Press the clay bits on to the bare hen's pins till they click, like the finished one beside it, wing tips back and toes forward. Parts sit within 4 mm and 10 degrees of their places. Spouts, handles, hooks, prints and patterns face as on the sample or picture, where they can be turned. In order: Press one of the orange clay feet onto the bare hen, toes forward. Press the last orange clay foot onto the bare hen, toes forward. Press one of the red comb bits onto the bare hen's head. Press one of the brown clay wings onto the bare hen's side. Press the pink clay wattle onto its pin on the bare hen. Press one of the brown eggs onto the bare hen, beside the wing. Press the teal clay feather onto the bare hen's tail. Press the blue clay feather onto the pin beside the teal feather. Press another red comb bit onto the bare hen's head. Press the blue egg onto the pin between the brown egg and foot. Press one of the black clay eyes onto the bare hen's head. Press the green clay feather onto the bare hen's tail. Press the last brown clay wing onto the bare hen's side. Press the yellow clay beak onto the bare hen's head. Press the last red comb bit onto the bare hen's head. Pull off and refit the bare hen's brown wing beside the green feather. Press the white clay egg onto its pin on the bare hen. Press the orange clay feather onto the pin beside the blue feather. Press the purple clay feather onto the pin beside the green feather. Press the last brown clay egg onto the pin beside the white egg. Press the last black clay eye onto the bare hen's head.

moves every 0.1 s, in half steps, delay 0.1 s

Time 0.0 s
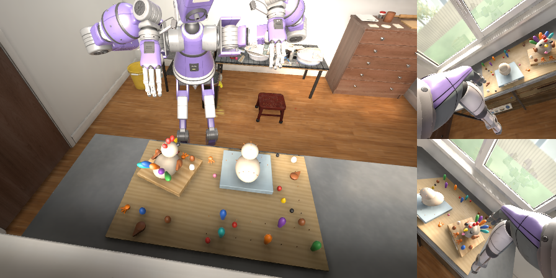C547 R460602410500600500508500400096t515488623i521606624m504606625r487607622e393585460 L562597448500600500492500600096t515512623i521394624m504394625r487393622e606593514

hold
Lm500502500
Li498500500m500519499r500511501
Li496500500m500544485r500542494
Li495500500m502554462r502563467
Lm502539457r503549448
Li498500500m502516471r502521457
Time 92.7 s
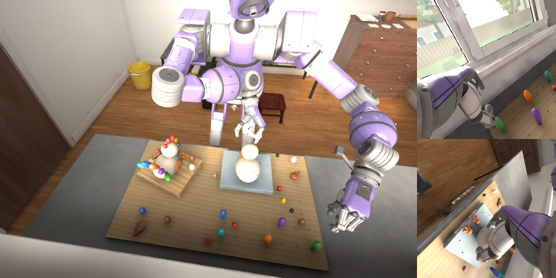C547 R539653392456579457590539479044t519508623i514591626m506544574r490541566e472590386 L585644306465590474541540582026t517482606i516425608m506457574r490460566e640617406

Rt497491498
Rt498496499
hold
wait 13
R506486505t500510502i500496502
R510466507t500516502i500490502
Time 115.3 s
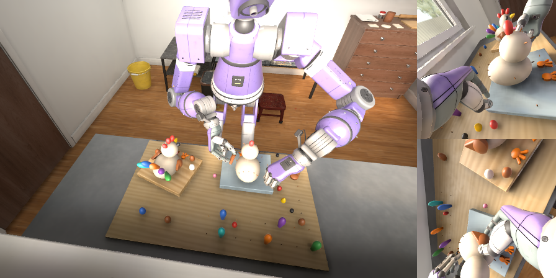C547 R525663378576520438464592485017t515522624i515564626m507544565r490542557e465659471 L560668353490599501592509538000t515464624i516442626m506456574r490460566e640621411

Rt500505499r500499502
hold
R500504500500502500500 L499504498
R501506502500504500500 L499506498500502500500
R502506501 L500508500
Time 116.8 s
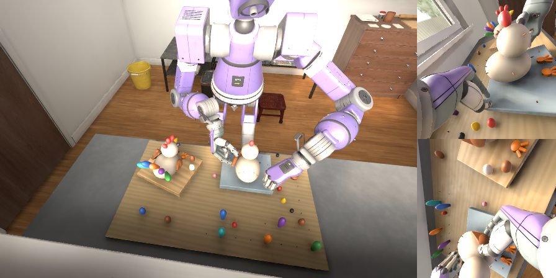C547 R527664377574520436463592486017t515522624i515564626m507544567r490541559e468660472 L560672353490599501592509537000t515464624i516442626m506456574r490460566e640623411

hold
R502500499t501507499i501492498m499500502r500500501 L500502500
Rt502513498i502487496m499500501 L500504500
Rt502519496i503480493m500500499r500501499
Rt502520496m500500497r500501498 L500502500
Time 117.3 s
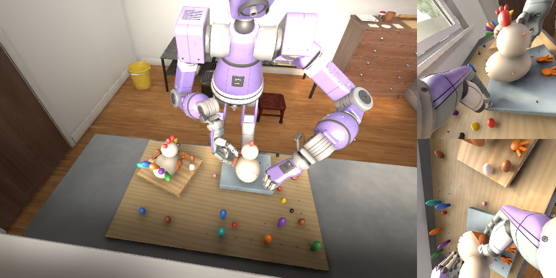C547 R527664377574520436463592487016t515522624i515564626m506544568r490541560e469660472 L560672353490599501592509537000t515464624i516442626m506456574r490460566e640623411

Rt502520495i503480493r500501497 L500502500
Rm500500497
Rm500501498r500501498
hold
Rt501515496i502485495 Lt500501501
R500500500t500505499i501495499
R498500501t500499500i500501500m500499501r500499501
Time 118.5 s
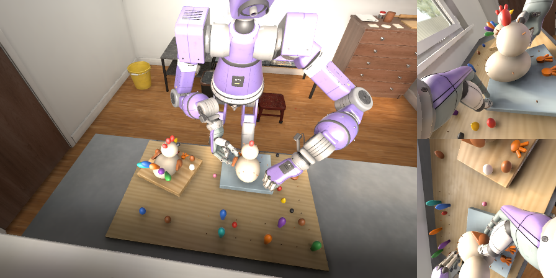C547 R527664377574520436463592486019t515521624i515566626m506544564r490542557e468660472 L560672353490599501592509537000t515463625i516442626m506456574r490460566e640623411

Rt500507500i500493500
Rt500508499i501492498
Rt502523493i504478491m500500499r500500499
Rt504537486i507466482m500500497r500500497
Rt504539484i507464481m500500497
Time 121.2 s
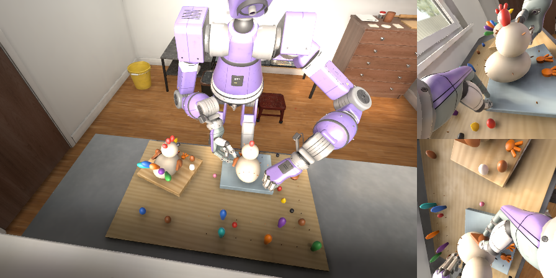C547 R527664377573523435466594494007t516530623i516559625m507545564r490543557e473661470 L559672353491600501592508538000t514465625i516442626m506456574r490460566e639623411

R525508486t502526490i505473487m500500499 L502524499t502502501i499498500
R512504492t501509498i502490497 L502512499t502508500i499493500
R498500499t500499500i500501500m500500501 L502500499t502509500i499494500
R481498499502498499500m500500501 L502486499t502510500
R465496496501498502500t500498500i499503500 L502470501t502509501
R453488481497490511500t500497500i499504500 L501452502t499501500
R449478467495480520500t499492500i499510500m500499505r500499504e437484441 L500444500t499497500
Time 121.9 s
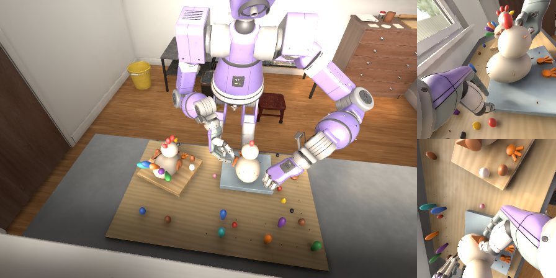C547 R524664377574523437466594494009t516529623i516560625m507545564r490543557e470660471 L560670353491600502592508538012t517474625i515436626m506456574r490460566e640622411

R448458465495474524500t499494501i499510501m500500504r500499505 L501458498t498497500
R444434473495472526500i500507500m499499506r500499505 L501476498t499498500
R447416482495472524500i500503500m499499505r500499505
R448408486495472524500m500500502r500499504
R449406490495472526500m500500502e437446414
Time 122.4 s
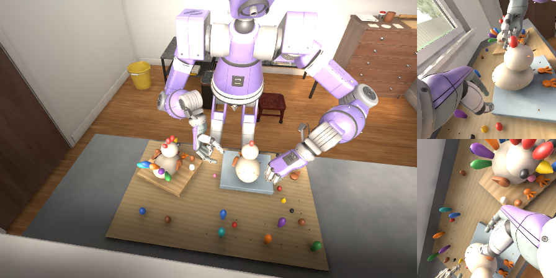C547 R510651371580536451451585481021t515522624i515572625m506543571r490541563e454654453 L560661353490600502592508538010t515471625i515436626m506456574r490460566e641619410

R443404492493472527500m500500502e412420422 L500500500
R437412498493474527500m500500502r500500501e390394445
R428422503495474524500m500500502e389382476
R423432508495474524500e407392504
R419438514495472524500e417396529
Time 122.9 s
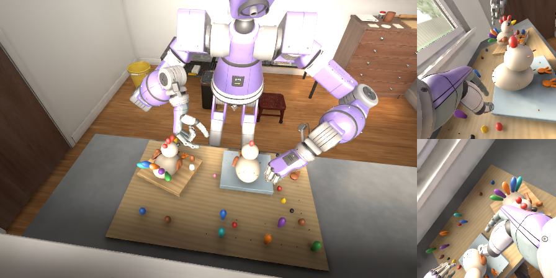C547 R495629370579552468439570464021t515522624i515572625m506543574r490540566e431633437 L560661353490600502592508538010t515471625i515436626m506456574r490460566e641619410

R418454520495472524500e434414546
R419464524495472524500e449430559
R421478529495472524500e463442565
R426486532495472524500
R429494534495472526500
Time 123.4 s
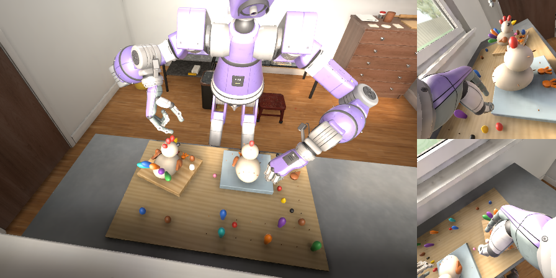C547 R474618376571568483436554446021t515522624i515572625m506543574r490540566e415611449 L560661353490600502592508538010t515471625i515436626m506456574r490460566e641619410

R432498532493472527500
R434504530493474527500
R435506526495474526500
R428508519495474526500
R429510513495474524500
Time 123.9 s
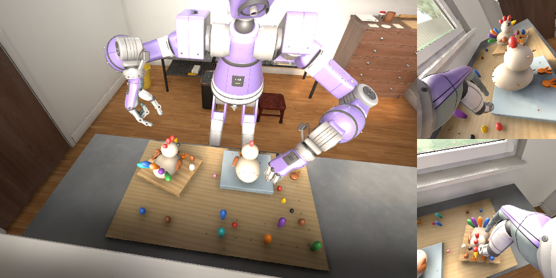C547 R456619384557582494440536428021t515522624i515572625m506543574r490540566e413607464 L560661353490600502592508538010t515471625i515436626m506456574r490460566e641619410

R426516509495472526500
R424520506493472527500
R424526504493474527500
R428532504495474526500
R432540503495472526500
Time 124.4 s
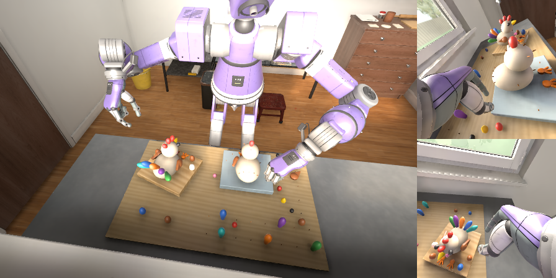C547 R436623387537593501453520414021t515522624i515572625m506543574r490540566e416615469 L560661353490600502592508538010t515471625i515436626m506456574r490460566e641619410

R438548504493472527500
R445558504493474527500
R451562504493474527500
R453566503495474526500
R457566502495474524500
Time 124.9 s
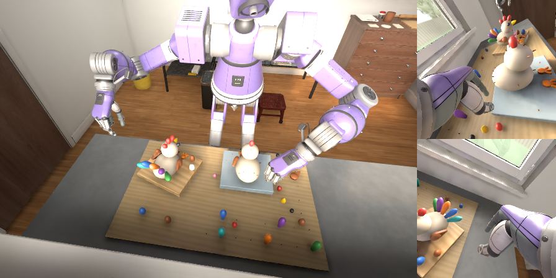C547 R420636388515599502472506404021t515522624i515572625m506543574r490540566e421623476 L560661353490600502592508538010t515471625i515436626m506456574r490460566e641619410

R470554503495480520500
R482540501498488513500
R492522500498494507500
hold
hold
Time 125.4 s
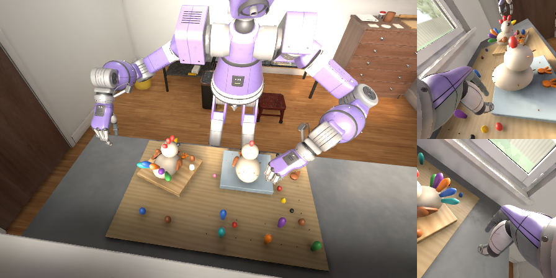C547 R412648388500600500486500401021t515522624i515572625m506543574r490540566e425627480 L560661353490600502592508538010t515471625i515436626m506456574r490460566e641619410

hold
R500494500 L500494500
R500478500e498478501 L499476498498500501500e497488503
R499456498498500501500e497458503 L501456496e492476509
R499442498e495444504 L501442496496500501500e488466510
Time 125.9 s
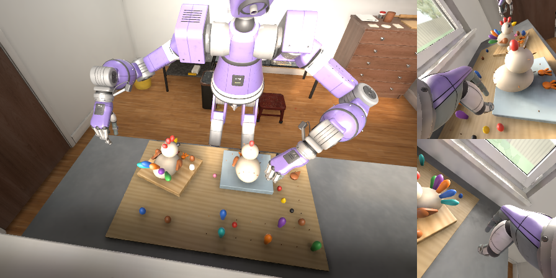C547 R412643388500600499486499401021t515522624i515572625m506543574r490540566e424623480 L560655352490599500592509537010t515471625i515436626m506456574r490460566e640616410

R500446500e495446504 L500446500e486468510
R500450500e497446503 L500450500e486466510
R500460500e499448504 L501460502e483466513
R501480502502500499500e502454508 L499482504502500499500e480472516
R501498502e502470508 L501500504504500499500e483490513
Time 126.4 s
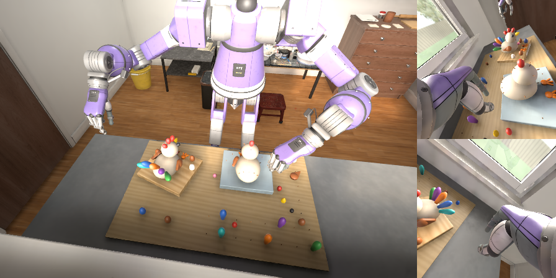C547 R412632388500600499486499401021t515522624i515572625m506543574r490540566e423612481 L560644352490599500592510537010t515471625i515436626m506456574r490460566e638609412

R501508502502500499500e501490504
L501510502
hold
hold
R518494497t500499500i500501500 L487498506501500498500t500496500i501504500
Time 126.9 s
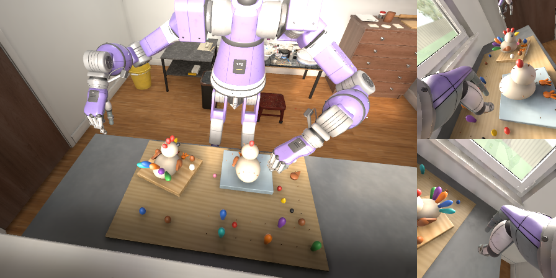C547 R412633388500600500486500401021t515522624i515572625m506543574r490540566e424608482 L560646353490600502592509537010t515471625i515436626m506456574r490460566e636608414

R537492491 L470498513503500495500t500494500i501505500
R564492485 L450500523506500492500t500494500i501505500
R586492481 L436502531509500489500t501490497i501510497m500500499r500500499
R600492479 L429506535511500488500t500498500i500501500m500501500r500500501
R606494477500498500500 L432510532509500489500r500500501
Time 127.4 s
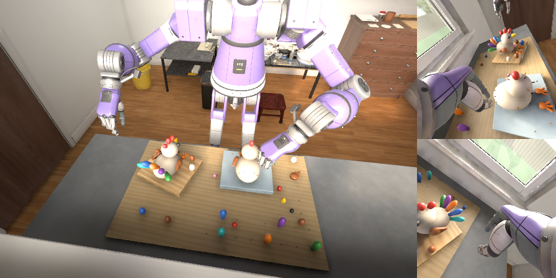C547 R426632385500600500486500401022t515521624i515573625m506543574r490540566e424609480 L550646358497600507593501538000t516461623i516446624m506456574r490460566e631610410

R608496477 L449514523508500491500m500500501
R608498477 L469516513
R610498476e520530434 L487510506r500500499
R610500478e532540424 L497504503500500500500
R612502477499498498500e541542419
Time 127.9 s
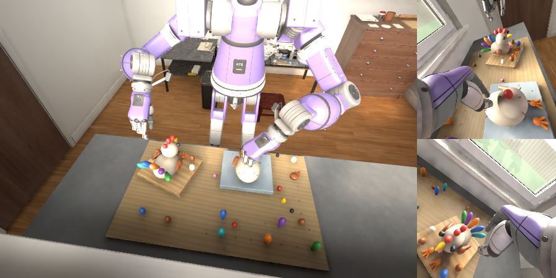C547 R454631379499600500487500401022t515521624i515573625m506543574r490540566e425612467 L540649363502599511592494538000t515464625i516442626m506456575r490460566e622614406

R608506477e550542421 L500500500
R606510477
R606522477500498500500
R604536478
R596546480
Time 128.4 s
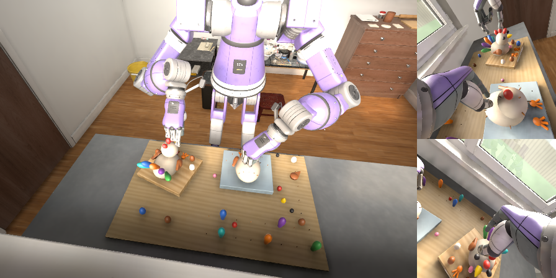C547 R481634373500600500488500401022t515521624i515573625m506543574r490540566e438623447 L540649363502599511592494538000t515464625i516442626m506456575r490460566e622614406

R587564483
R577576484499498498500
R565586487
R555594490500498500500
R547592490
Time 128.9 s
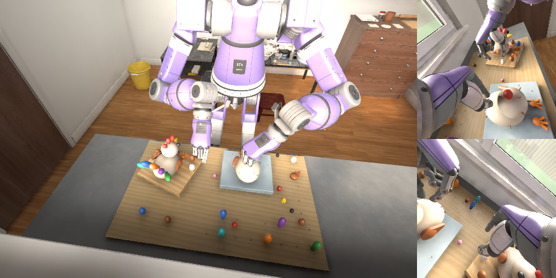C547 R502652369500600500489500401022t515521624i515573625m506543574r490540566e454632443 L540649363502599511592494538000t515464625i516442626m506456575r490460566e622614406

R541590492
R529568493e518510511
R516548497
R506526498
hold
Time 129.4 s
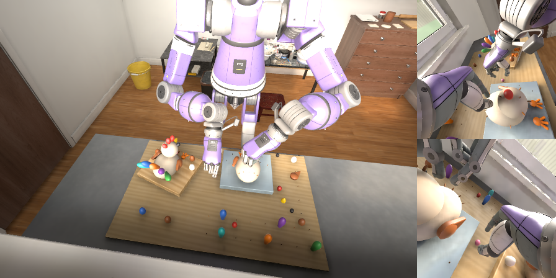C547 R510670368499600500489500401022t515521624i515573625m506543574r490540566e460636446 L540649363502599511592494538000t515464625i516442626m506456575r490460566e622613406

hold
hold
R499508498t500505500i500495500
R498516499
R498524501499498498500i500495500
R498528501t500503500m500500499
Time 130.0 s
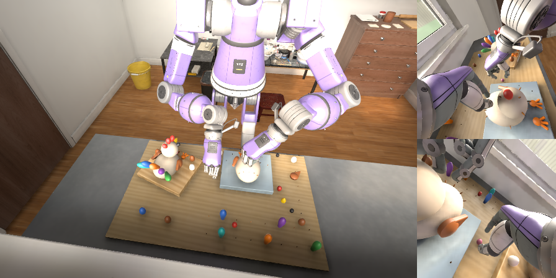C547 R510672367500600500490500401017t515524624i515570625m506543574r490540566e461636447 L540649363502599511592494538000t515464625i516442626m506456575r490460566e622614406

R498528501t500506499i500494499m500500497r500500497
R500520500t500501500i500498500m500501500r500499500
R500512500t500499500i500501500m500500501r500500501
hold
R500500500
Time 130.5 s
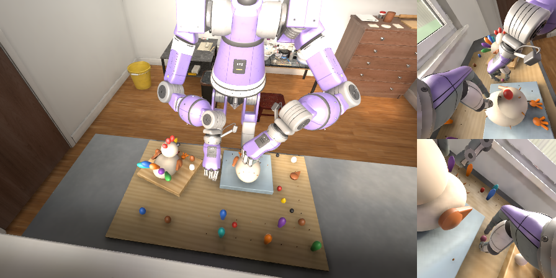C547 R510678368500600500490500400012t515528624i516566625m506544573r490540566e461637448 L540649363502599511592494538000t515464625i516442626m506456575r490460566e622614406

hold
Rt500502500i499499500
Rt500504500i500497500
hold
Rt500504500i500496500
Rt500503500i500496500
Rt500503500i500496500
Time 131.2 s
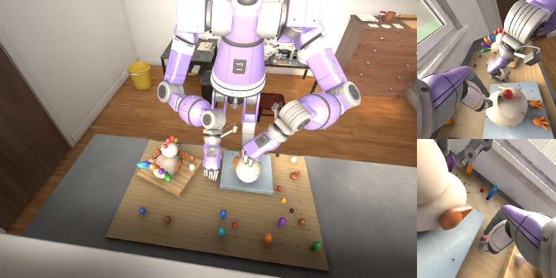C547 R510678368501600500490500400007t515531624i515564625m506543574r490540566e461637448 L540649363502599511592494538000t515464625i516442626m506456575r490460566e622614406

Rt500503500i501495500
Rt500503500i501495500
Rt500499500i500498500
Rt500503499i500495498m500500499r500500499
Rt500506498i501493497m500500497r500500497
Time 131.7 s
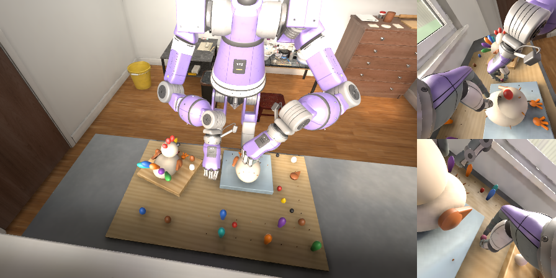C547 R510678367501600500490500400004t515533624i516561626m506543574r490540566e461637448 L540649363502599511592494538000t515464625i516442626m506456575r490460566e622614406

R500500500t500508498
Rt500505499i500497499m500500497r500500497
Rm500500497r500500497
Rt501504499m500500497
Rr500501498
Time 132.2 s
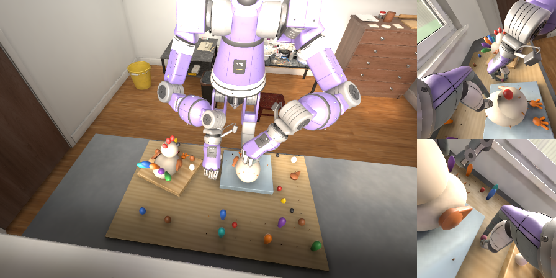C547 R510678368501600500490500400003t515534624i516560625m506544570r490540562e461637448 L540649363502599511592494538000t515464625i516442626m506456575r490460566e622614406

hold
hold
R500492500
R500482500
R500470500
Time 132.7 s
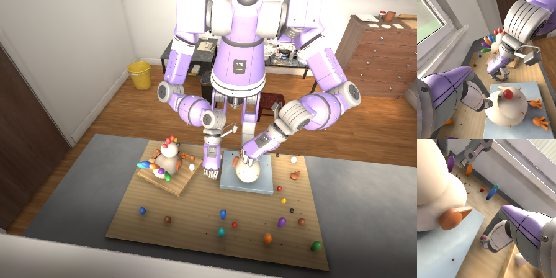C547 R510677368501600500490500400003t515534624i516560625m507544568r490541560e461637448 L540649363502599511592494538000t515464625i516442626m506456575r490460566e622614406

R502458501499498502500
R506446505495490510500
R508440506491482517500
R510440507485478521500
R511440509484476523500e484486480
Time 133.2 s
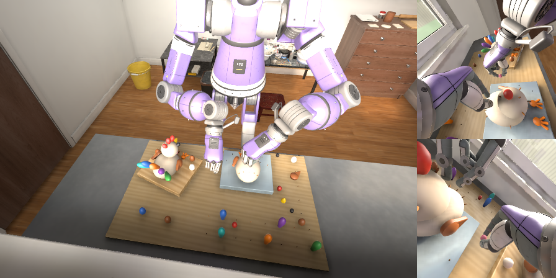C547 R510666368495600496497496400003t515534624i516560625m507544568r490541560e460635446 L540649363502599511592494538000t515464625i516442626m506456575r490460566e622614406

R512446511485474525500
R514442511485474525500
R514446511484474523500
R515446510484474523500
R517446514485476525500
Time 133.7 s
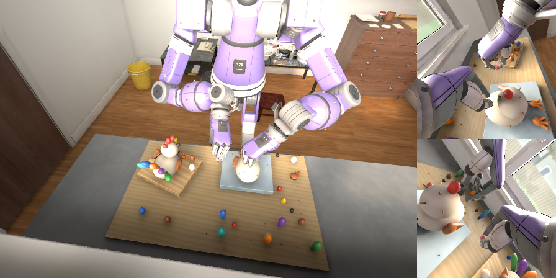C547 R513650370475594476524482405002t515534624i516559625m507544568r490541560e456632440 L540649363502599511592494538000t515464625i516442626m506456575r490460566e622614406

R519448515485476525500
R522450519485474525500
R527454521486474523500e500486473
R533458526486474523500e506490471
R535466527484476523500e514494475
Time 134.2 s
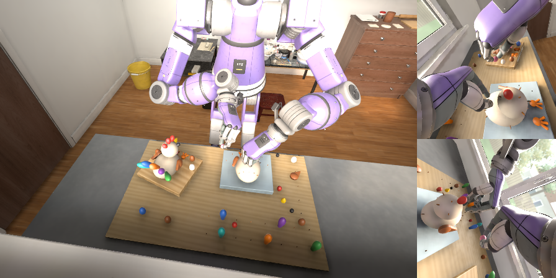C547 R518638374464584459546478414002t516535624i516559625m507544568r490541560e456629435 L540649363502599511592494538000t515464625i516442626m506456575r490460566e622614406

R541476532485476525500
R544484535485474525500
R547496538484474523500
R547506540484474523500
R545516541485474525500
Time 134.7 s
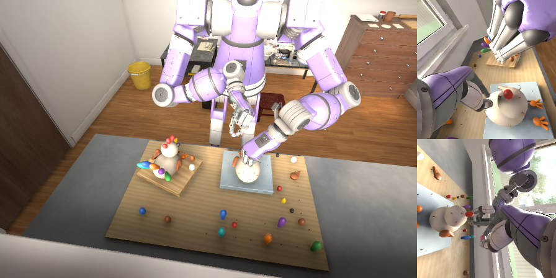C547 R528631381459568439569479430002t516535624i516559625m507544568r490541560e461629431 L540649363502599511592494538000t515464625i516442626m506456575r490460566e622614406

R542524538485476525500
R538534537484476523500e507502502
R533542534486476523500
R528548531486474523500
R524552526486474525500
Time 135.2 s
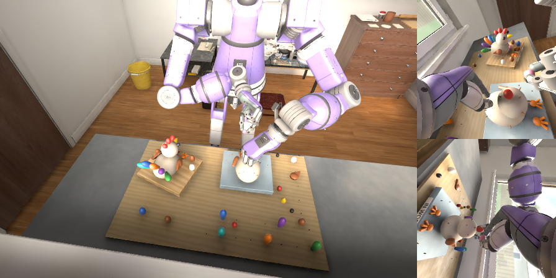C547 R538637390461549422586487450002t516535624i516559625m507544568r490541560e463630431 L540649363502599511592494538000t515464625i516442626m506456575r490460566e622614406

R518556520485474525500
R514560513484474523500e484492496
R508564506484474523500e483488491
R505562496486474523500 L500500500
R503564491486474525500
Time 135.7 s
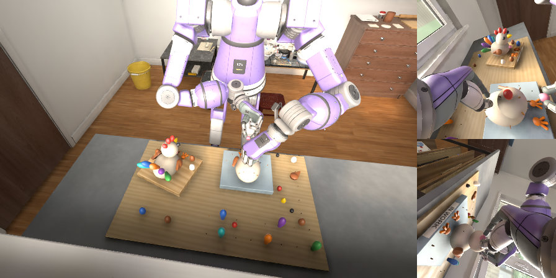C547 R543651394472529408596502472002t516535624i516559625m507544568r490541560e460629432 L540649363502599511592494538000t515464625i516442626m506456575r490460566e622614406

R502562485486476523500
R500550479489482518500
R498534478493488510500
R499516484497494505500
hold
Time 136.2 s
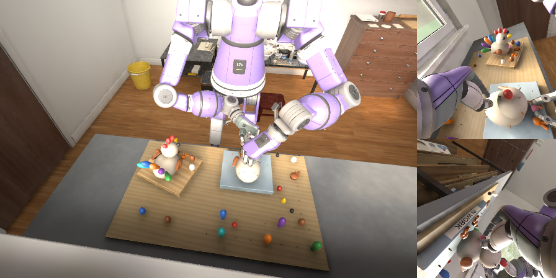C547 R544664390486515402598516488002t516535624i516559625m507544568r490541560e458627429 L540649363502599511592494538000t515464625i516442626m506456575r490460566e622614406

hold
hold
hold
R501500502498500501500 L500504500
R499500502496498501500 L500510500
R500500500e503496495 L501512502502500499500
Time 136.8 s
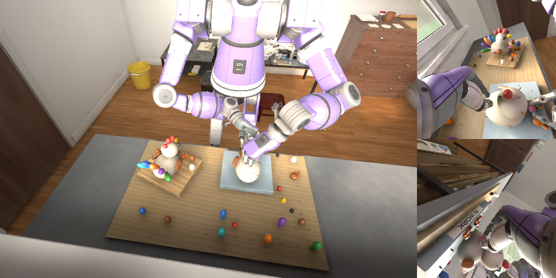C547 R544665389486514402598517489002t516535624i516559625m507544568r490541560e458627429 L540649363502599511592494538000t515464625i516442626m506456575r490460566e622614406

R499502496e502496493 L501510502
R500500494e503498495 L500510500
R498502494e499500498 L500510500
R498500492e499498498 L500508500
R498502492e501498498 L500508500
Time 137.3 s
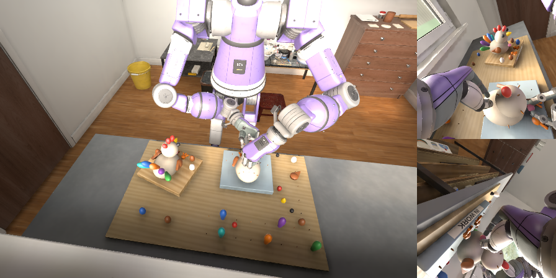C547 R544665389487513402598517490002t516535624i516559625m507544568r490541560e458626428 L540652363502599512592494538000t515464625i516442626m506456575r490460566e622615407

Rt500505499
L499502498
R498500492t501506498i501496499m500500499r500500499
Ri501495499m500501498
R498500494r500501499
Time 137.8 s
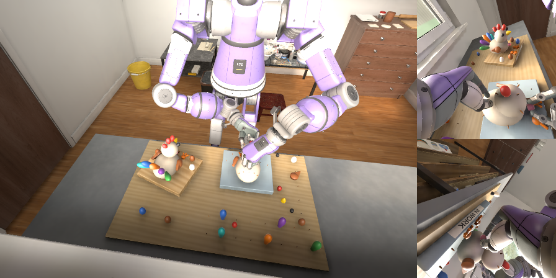C547 R544665389487513402598517490001t515535624i516559625m507544568r490541560e458626428 L540653363502599512592494538000t515464625i516442626m506456575r490460566e622615407

R500500500r500501499
R499500504m500500499
R500500508
R501498510t501504499i500496499
hold
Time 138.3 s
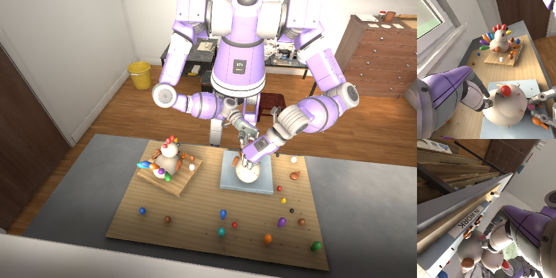C547 R544665389487513402598517489001t515535623i516559625m507545566r490542558e458626428 L540653363502599512592494538000t515464625i516442626m506456575r490460566e622615407

Rm500500501
Ri501495499
hold
R500500500500502500500 L500498500
R501500498498510501500t500505499m500500499 L500490500
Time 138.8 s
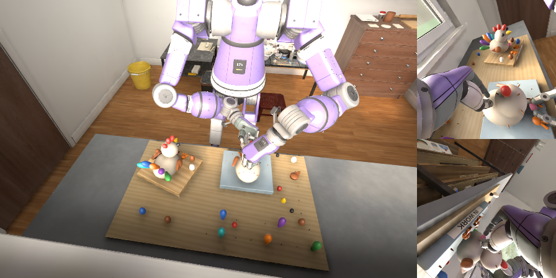C547 R544665390487513402598517489001t516535624i516559626m507545566r490542558e458626429 L540653363502599512592494538000t515464625i516442626m506456575r490460566e622615407

R505502496497518503500t500506499i500495498 L500482500
R503502495i500494498
R501502496 L500500500
R498500492 L500508500
R498500494 L500512500
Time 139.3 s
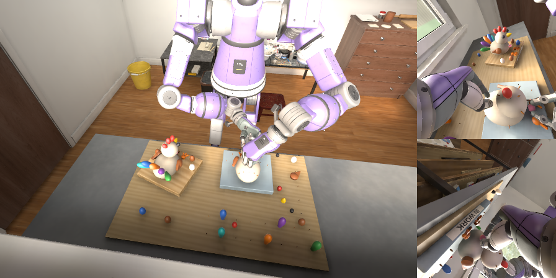C547 R544665389479511403596519481001t516535624i516559625m507545566r490542558e462629430 L540651363502599512592494538000t515464625i516442626m506456575r490460566e622614407

R500500492 L500510500
R500502494 L500508500
hold
L500502500
R500500500
